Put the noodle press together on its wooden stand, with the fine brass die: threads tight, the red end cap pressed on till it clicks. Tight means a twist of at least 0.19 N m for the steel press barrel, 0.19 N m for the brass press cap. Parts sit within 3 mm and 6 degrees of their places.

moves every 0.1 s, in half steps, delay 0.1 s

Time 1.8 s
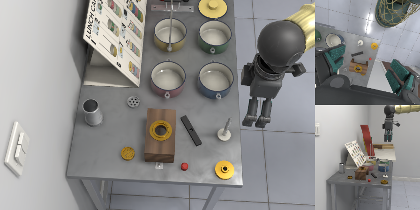C562 R558701360500600501488501401112e665632413

hold
B505500500
B518500500
R496502499 B531500500
B536500500
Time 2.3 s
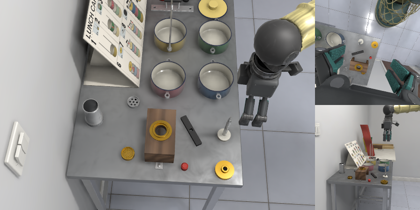C562 R553700360499600501488501401112e662632414

B530500500
B516500500
hold
hold
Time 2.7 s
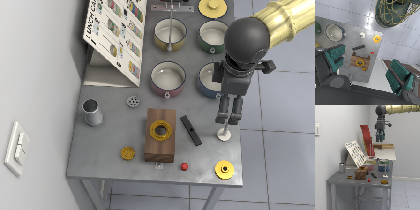C562 R542701362500600501488501401112e650632415

hold
hold
hold
hold
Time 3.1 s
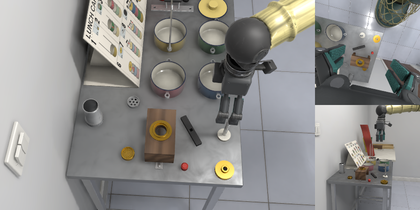C562 R542701362500600501489501401112e650632415

R491522498500498500460e482518517
R477546498500498500460e458534530
R449562497500494500460e437530519
R426564495500488500474e420520497
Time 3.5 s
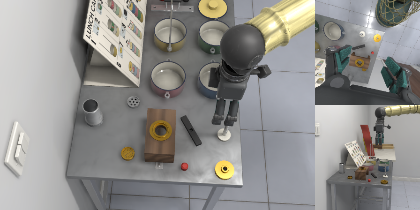C562 R539707361500600501490501401079e646636418

R412562491500484500500e411516485
R406556490500484500500e409516479
R403554493501484502500e407520478
R403556493501484502500e409526477
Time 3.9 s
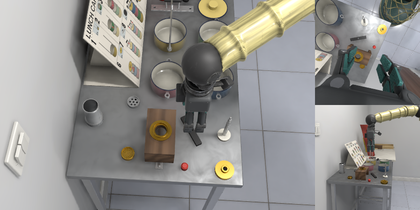C562 R520720360501600501501501400066e627640416

R403556493499484502500
R405558493499484502500e416522465
R409564494501484502500e419524462
R415568492501484504500
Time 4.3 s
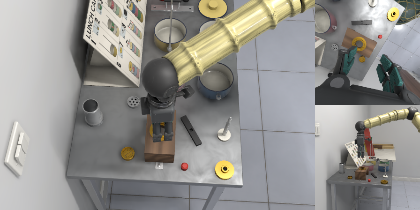C562 R500733359501600500513500401066e607645409

R422576494501484504500
R429584497501484502500
R441592495501484502500e435554489
R451596497499484502500e443556497
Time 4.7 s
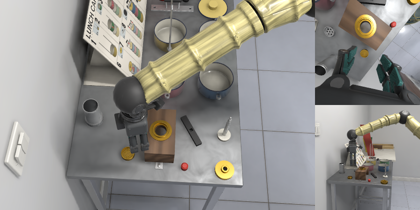C562 R484750357501600501525501403066e590654403

R470590498499488502500e456546497
R483580498501494502500e468534498
R493554498e482524501
R499530498e492512502
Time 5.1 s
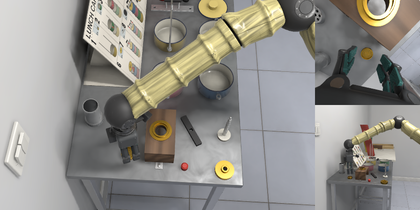C562 R478768357500600501532501405066e580664402

R502510499e500502500
R500502500
hold
hold
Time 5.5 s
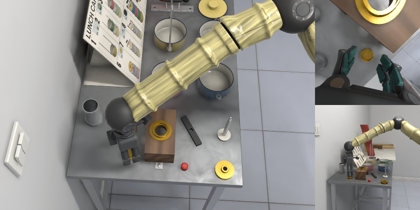C562 R478771357500600501532501405066e579666402

hold
R500516500
R498532501
R498534501
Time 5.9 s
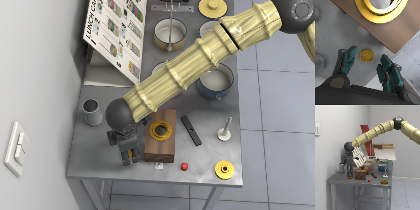C562 R478773357500600501532501405066e578666402

R500522500
R502510499
hold
hold
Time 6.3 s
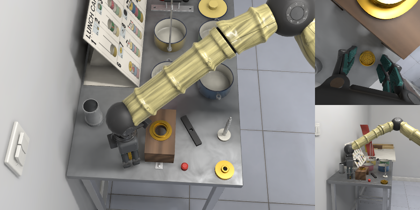C562 R477777357500600501532501405066e577668401

R500498500501500502460
R500498500501500502460
R499498498500500500460
R499500498499500498460
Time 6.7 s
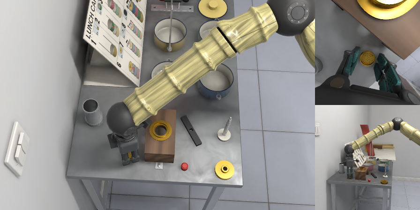C562 R477777357499600501532501405041e577668401

R499502498500500500490
R500500500500500500490
R500500500500500500490
hold
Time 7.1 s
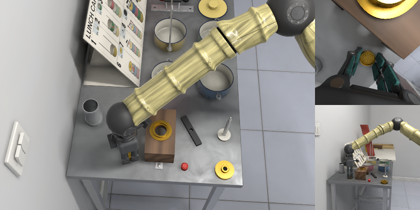C562 R477777357499600501532501405040e577668401

hold
hold
hold
R502484499500498500500
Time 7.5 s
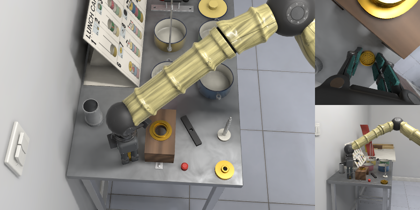C562 R477777357499600501532501405040e577668401

R502464499e512490507
R502434499500490500500e519482509
R504414501500482500500e525476510
R509398502500476500500e534470511
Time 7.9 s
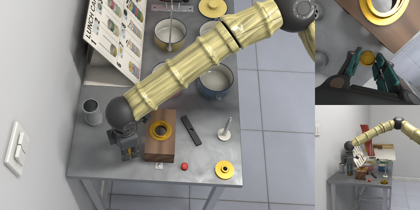C562 R477768357499600501537501407040e579666402

R516396506500472500500e537470515
R526398512500470500500e543470521
R536408517499472498500e549474526
R547430522499474498500e553480533
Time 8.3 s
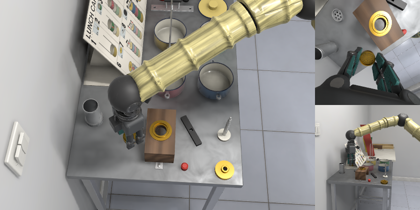C562 R482746359498600501555501417040e588659406

R557458526500476500500e555490541
R564494530502478499500e555502549
R567526532501478498500
R559554527499478498500
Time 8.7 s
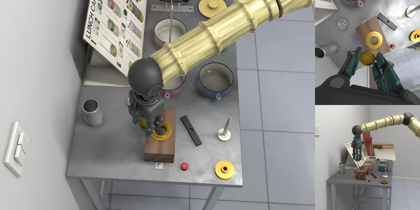C562 R494740365498600501569502428040e600657415

R547568520499480498500
R526558514
R509540504500496500500
R502518499
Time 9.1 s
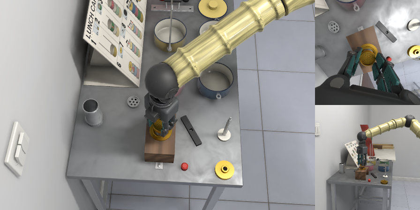C562 R502752370499600501577501436040e605661423

R502506499
hold
hold
hold
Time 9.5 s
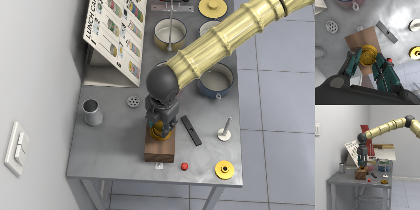C562 R503754370499600501577501436040e605662424

hold
hold
R499498496
Re497504503
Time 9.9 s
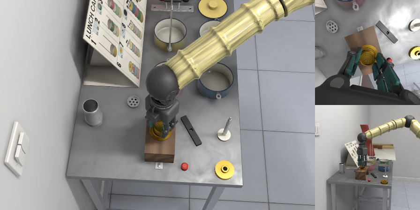C562 R503754370499600501577501436040e605662424

hold
hold
hold
R500506500
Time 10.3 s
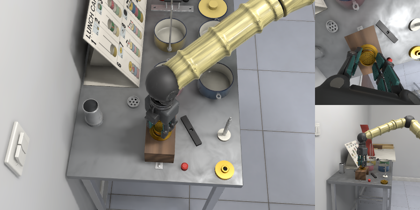C562 R503754370499600501577501436040e605662424

R502514499
R502516499
R500510500
R500506500
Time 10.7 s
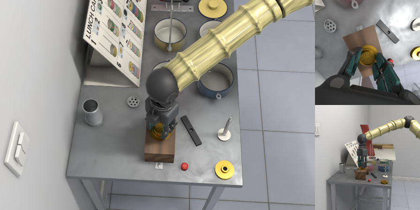C562 R503757370499600500577501436040e604663424

R501506498
R501504498
hold
R500500500
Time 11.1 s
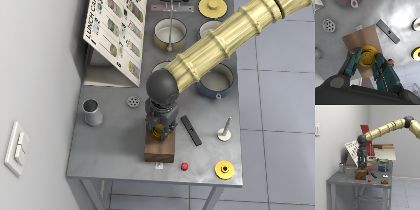C562 R503758370499600501577501436040e604663424

hold
hold
hold
R500500500500500500518
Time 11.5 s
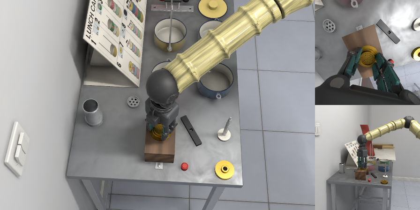C562 R503758370499600501577501436040e604663424

hold
hold
hold
hold
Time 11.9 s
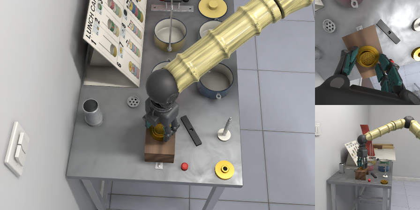C562 R503758370499600501577501436058e604663424

hold
R499484498500500500505
R494468500
R473462507500492500500e492500492
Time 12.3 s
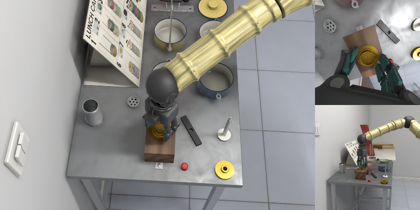C562 R502756370499600500577501436062e604663424

R446466517500484500500e474510488
R422474525500474500500e456520483
R409478531500468500500e446524475
R405482532502466499500e440528471
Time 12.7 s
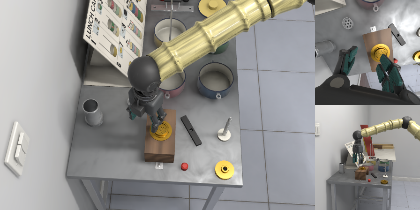C562 R490749374499600500586500448063e599664422

R403486531502464501500e435530468
R401490531501464502500e434534464
R401494533501464502500e433540460
R401500533501464502500e430544455
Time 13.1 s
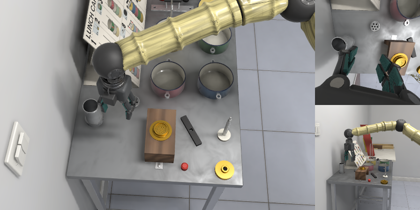C562 R469746381500600500596500472063e586671415

R406506529501466502500e431546452
R423514523502476501500e443544457
R445522517503488503500
R472520510
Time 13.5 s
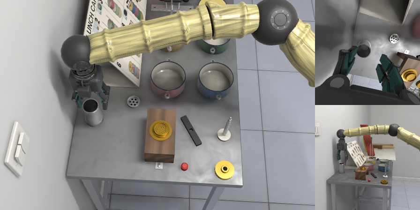C562 R451748387501600500600499493063e571681405

R491516505
R500508500
hold
hold
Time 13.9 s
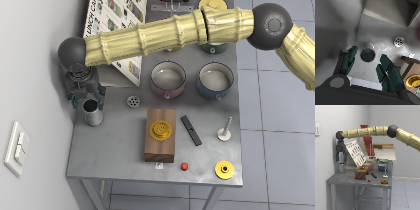C562 R449751388500600501600501494063e568684403

hold
R499520498
R499542498
R499554498
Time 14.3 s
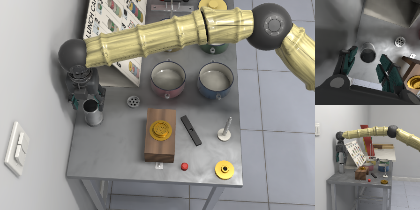C562 R449754388499600501600501494063e568685403

R502552499
R502538499
R499520498500500500500
R499508498
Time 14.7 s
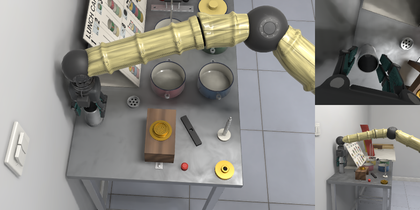C562 R449763388499600501600501494063e567688404

hold
R502500499500500500460
R502498499500500500460
R501498498500500500460
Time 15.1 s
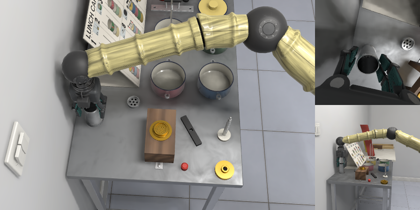C562 R449764388500600501600500494052e567689404

R499500498500500500490
R499498498500500500490
R500498500500500500490
hold
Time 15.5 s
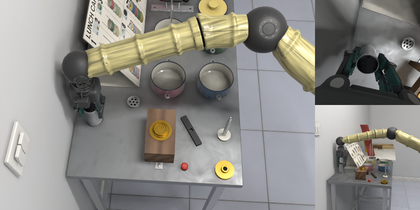C562 R449764388500600501600500494049e567689404

hold
hold
hold
R503482497e503498503
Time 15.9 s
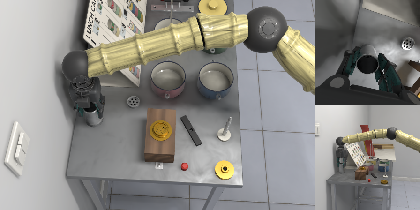C562 R449764388500600501600500494049e567689404

R509466495500496500500
R528446490500480500500
R551434482500462500500
R572432474500448500500
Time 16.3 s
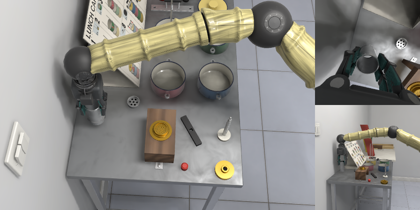C562 R452757386499600501600501504049e570686406

R585440471500438500500e566462553
R591448469499434498500e567474556
R593452469499434498500e566478553
R594456466499436498500e563482547
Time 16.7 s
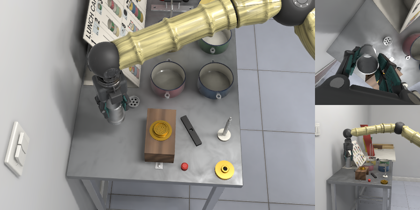C562 R470745380499600501588501547049e583677416

R596462466499434498500e562486545
R598466465499434498500e560492544
R597472468499438498500e557498543
R584484473499454496500e547502535
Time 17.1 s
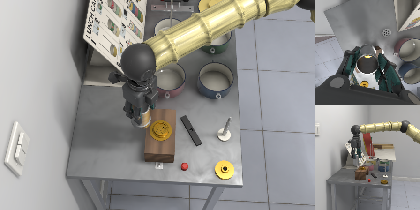C562 R491737373498600501556500583049e597674427

R565496478499472496500e533504524
R538510486499488498500
R516516491499496498500
R503512497
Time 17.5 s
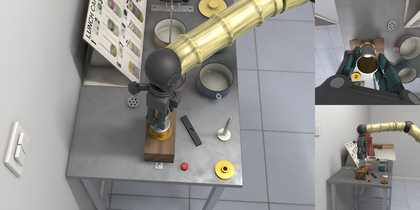C562 R503738370499600501540500592049e605674433

hold
hold
hold
R501508498
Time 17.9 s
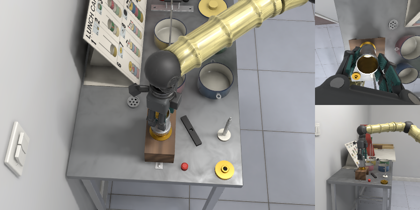C562 R503739370500600501540500592049e605675433

R501518498
R502520499
R500514500
R500510500
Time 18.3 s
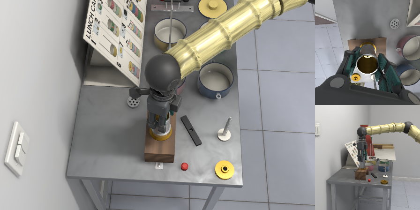C562 R503743370500600501540499592049e605676433

R499508498500506500500
R501504498500542500500e502494499
R501502498500582500500
R499502498500604500500e505476488
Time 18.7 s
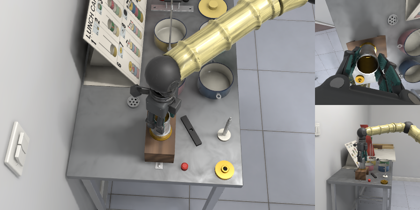C562 R503744370500600500558500581049e605676433

R499502498500610500500
R499502498500608500500e506470484
R499502498500608500500
R499502498500608500500e505468480
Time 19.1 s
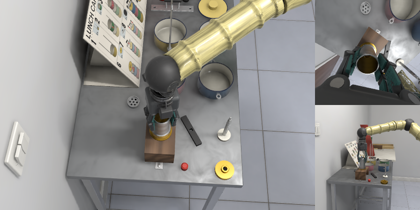C562 R503744369500600500599500514049e606669430

R499502498500608500500
R499502498500610500500e504464476
R499502498500608500500
R499502498500608500500e502460468
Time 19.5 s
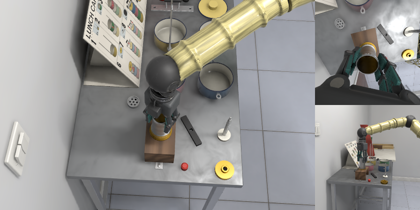C562 R503744370499600500578501438049e607662425

R499502498502610499500
R499500498499612498500e502456460
R499500498500614500500e501456458
R500500500500614500500
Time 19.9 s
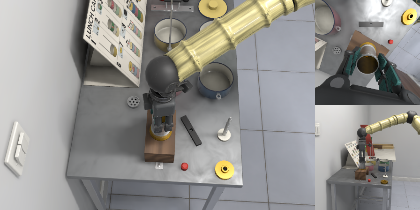C562 R503744370499600501507501400049e608652418

R500500500500616500500e501450444
R500500500500618500500
R500500500502620499500e498450432
R500498500501618498500
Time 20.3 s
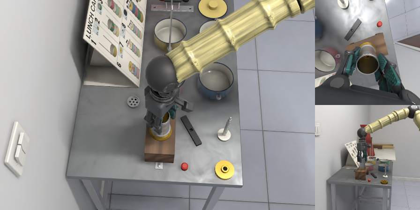C562 R503744370499600500428500430049e609642406

R500498500499618498500e495450419
R500498500502620499500e493452413
R500498500502622499500
R500498500501620498500e490460401
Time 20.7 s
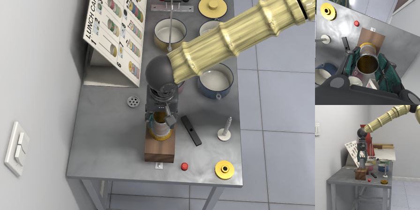C562 R503744370499600500401499512049e608632391

R500498500501620498500
R500496500501618498500e484470396
R500496500501600498500
R500498500502578499517e485484407
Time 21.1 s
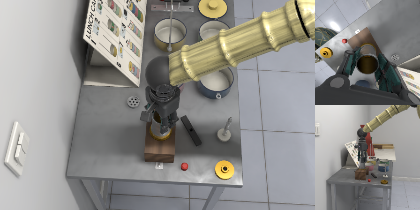C562 R503744369500600500446500584049e606624370

R500498500502546499500e488490425
hold
hold
R501500502500500500500
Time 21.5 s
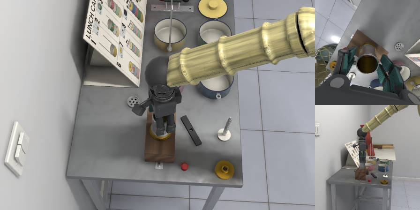C562 R503743369500600501472499596066e604622356

hold
hold
hold
hold
